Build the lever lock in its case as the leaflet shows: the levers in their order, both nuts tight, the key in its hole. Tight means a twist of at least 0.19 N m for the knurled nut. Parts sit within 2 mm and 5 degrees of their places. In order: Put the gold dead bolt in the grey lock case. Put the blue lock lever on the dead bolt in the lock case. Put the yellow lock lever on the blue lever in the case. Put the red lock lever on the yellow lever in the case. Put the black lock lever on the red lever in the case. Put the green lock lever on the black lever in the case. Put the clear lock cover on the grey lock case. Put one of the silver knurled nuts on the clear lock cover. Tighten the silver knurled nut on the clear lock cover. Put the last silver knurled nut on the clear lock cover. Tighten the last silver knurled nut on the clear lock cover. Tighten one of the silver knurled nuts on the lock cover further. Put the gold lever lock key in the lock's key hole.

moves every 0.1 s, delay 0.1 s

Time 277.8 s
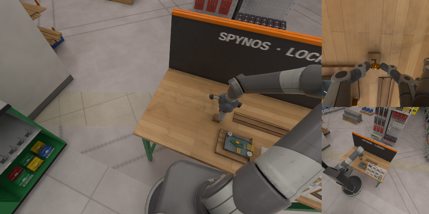C558 R592701365503600506540493591026t500475676i530625657m500523678r470622659e609560296 E517558

Rt500506498i500493506m500489496r500497502
Rt500509497i500493506m500485495r500493505
Ri500492506m500487495r500492506
Rt500510497i500492506m500486496r500495504
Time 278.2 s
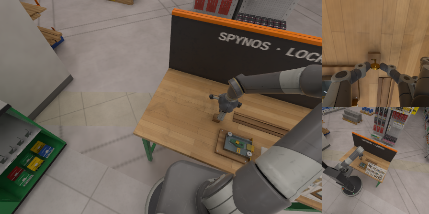C558 R592701365503600506540493591023t500475676i530618663m500521678r470611668e609560296 E517558

Ri500492506r500498501
Ri500492505
R500498500i500492505m500486495r500499500
R500496500i500492505r500495503
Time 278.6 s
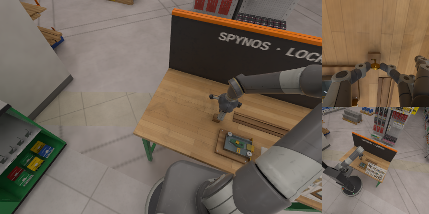C558 R592701365503600506540493591023t500476676i530608670m500522678r470608670e609560296 E517558

R500493500i500492505r500493504
R500490500i500492504r500493504
R500484500e501493490
R500479499i500496502r500496502
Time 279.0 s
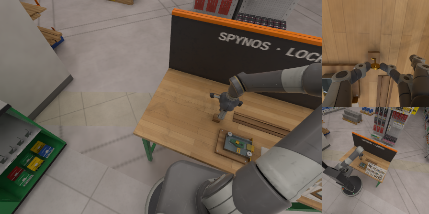C558 R592696365503600506540493591023t500476676i530598675m500522678r470601674e609558293 E517558

R502476495i500496501
R503474490
R505476481r500498501
R508480473
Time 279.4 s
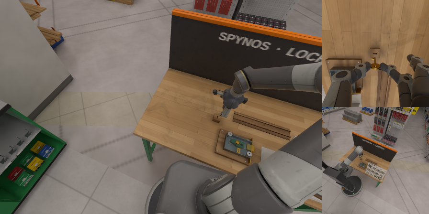C558 R593686361503600506540493591023t500476676i530594676m500522678r470599675e606550285 E517558

R511486464
R513492458499499501500e499485466
R514496455498499501500e499488466
R514499454497500500500e497489469
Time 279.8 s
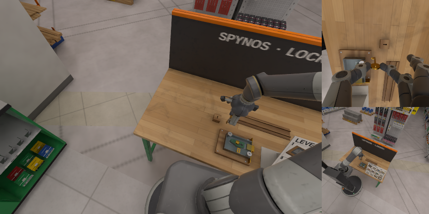C558 R599681343502600506539494592023t500476676i530594676m500522678r470598675e604542270 E517558

R513500455497500500500
R513500455497499501500
R514501456
R513503459497500500500
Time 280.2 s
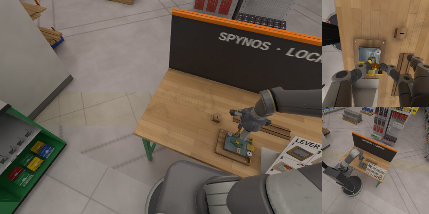C558 R604681323502600503538497592023t500476676i530594676m500522678r470598675e601538257 E517558

R510506467497500500500
R507508476
R505510485e506504495
R502510492499500500500
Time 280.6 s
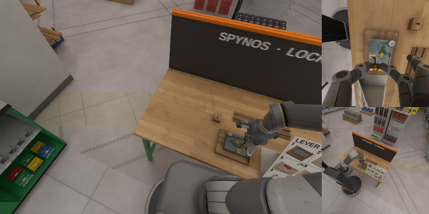C558 R608685312502600500538499592023t500476676i530594676m500522678r470598675e601537252 E517558

R500509497
R500506500
hold
hold
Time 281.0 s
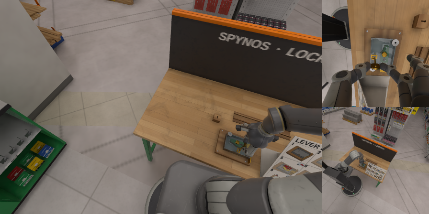C558 R608688311502600500538500592023t500476676i530594676m500522678r470598675e603539253 E517558

hold
hold
hold
hold
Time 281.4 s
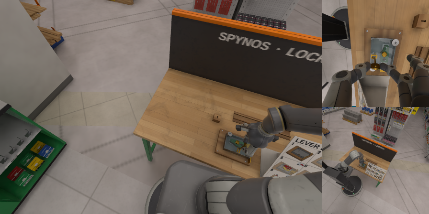C558 R608687311502600500538500592023t500476676i530594676m500522678r470598675e603538253 E517558

hold
hold
R500501500
R500501500501499499500
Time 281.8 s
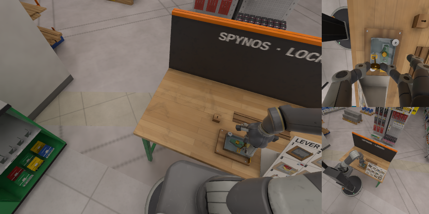C558 R608688311502600500538500592023t500476676i530594676m500522678r470598675e603539253 E517558

R500502500502499498500
R500502500
R500502500
R500502500
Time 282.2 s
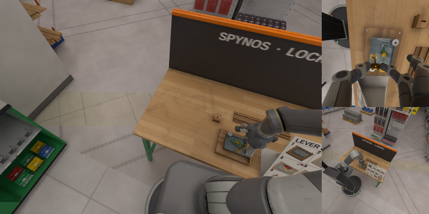C558 R608689311504600501537497593023t500476676i530594676m500522678r470598675e603538254 E517558

R500501500
hold
hold
hold
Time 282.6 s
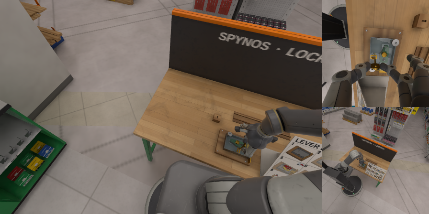C558 R608689311503600501537497593023t500476676i530594676m500522678r470598675e603538254 E517558

hold
R500500500501499500500
hold
R500501500
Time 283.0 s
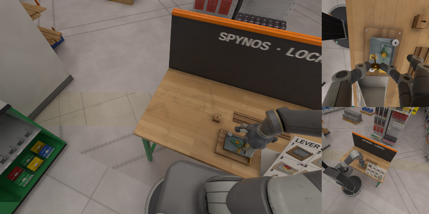C558 R608689311503600502537497593023t500476676i530594676m500522678r470598675e603538254 E517558

R500503500
R500504500
R500505500
R500506500
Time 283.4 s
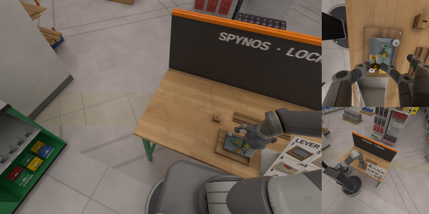C558 R608691311503600502536497593023t500476676i530594676m500522678r470598675e604539255 E517558

R500507500
R500508500
R500509500
R500508500
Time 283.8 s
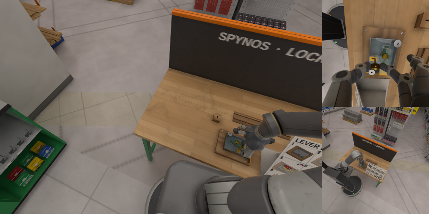C558 R608694311503600502537497593023t500476676i530594676m500522678r470598675e606541258 E517558

R500506500
R500504500
R500503500
hold
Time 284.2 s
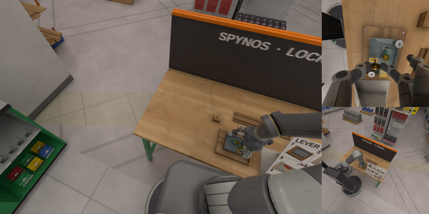C558 R608697311503600502537497593023t500476676i530594676m500522678r470598675e607542259 E517558

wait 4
Rt500505499m500492498
Rt500499500m500499500
Rt500498500m500501500
Rt500497500m500503500
Rt500497500m500504500
Rt500493500i500509496m500507500r500508496
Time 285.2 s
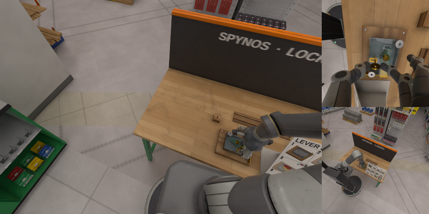C558 R608697311503600502537497593028t500473676i530594676m500524678r470598675e607542259 E517558

Rt500495500i500519490r500516491
Ri500518490r500516490
Ri500516490r500511492
Ri500512491r500505496
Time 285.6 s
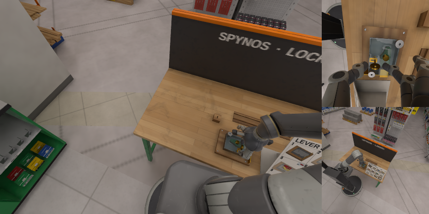C558 R608697311503600502537497593039t500468676i530612667m500530678r470613667e607542259 E517558

Ri500510492r500507494
Ri500507494r500507495
hold
Rr500506496
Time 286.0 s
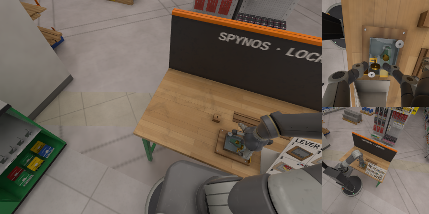C558 R608697311503600502537497593040t500468676i530623658m500531678r470615666e607542259 E517558

Rr500505496
Rr500506495
R500499500r500506494
R499497500r500504496
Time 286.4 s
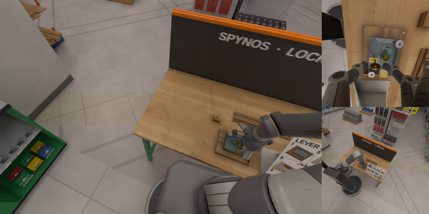C558 R608697311503600502537497593040t500468676i530624657m500531678r470622660e607542259 E517558

R499492500r500503497
R499486501r500503497
R499478503
R499470505e485487480
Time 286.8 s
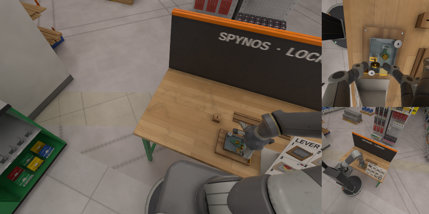C558 R608692311504600502537496593040t500468676i530624657m500531678r470621661e603539256 E517558

R499464507r500503497
R499460509
R498461511r500503497
R497466511r500503497
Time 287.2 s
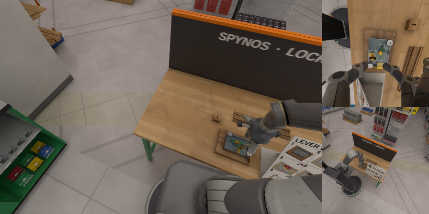C558 R607676315504600503536496593040t500468676i530624657m500531678r470619662e592532248 E517558

R499475508r500503497e489495490
R500484505r500503497e496498493
R500492503e498499497
hold
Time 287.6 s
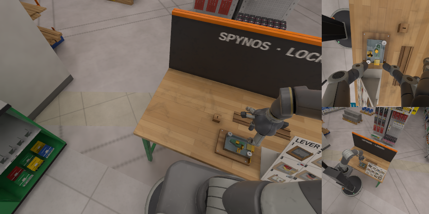C558 R607666318504600502536496593040t500468676i530624657m500531678r470616664e588530245 E517558

hold
hold
Rr500506495
hold
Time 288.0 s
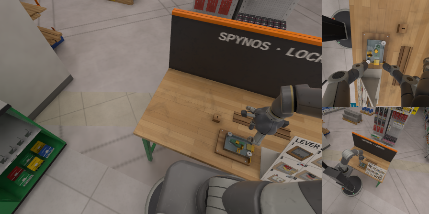C558 R607666318503600502537497593040t500468676i530624657m500531678r470616665e588530245 E517558

hold
Rr500505496
Rr500505496
Rr500505496
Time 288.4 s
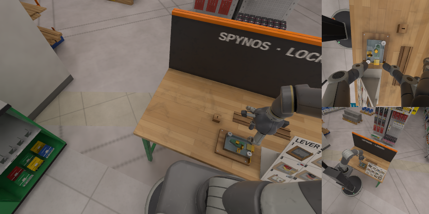C558 R607666318503600502537497593040t500468676i530624657m500531678r470620661e588530245 E517558

Rr500504496
hold
R500499500r500503497
hold
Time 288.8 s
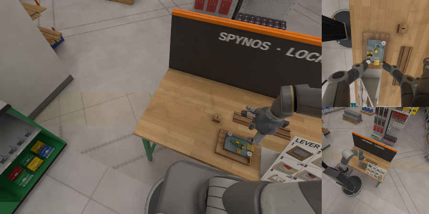C558 R607666318503600502537497593040t500468676i530624657m500531678r470621660e588530245 E517558

hold
Rr500504496
hold
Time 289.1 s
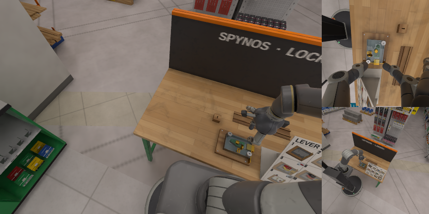C558 R607665318503600502537497593040t500468676i530624657m500531678r470622659e588530245 E517558

hold
Rr500503497
hold
Rr500503497
hold
hold
Rr500503497
hold
hold
Rr500503497
hold
Rr500503497
Rr500503497
Rr500506494
done
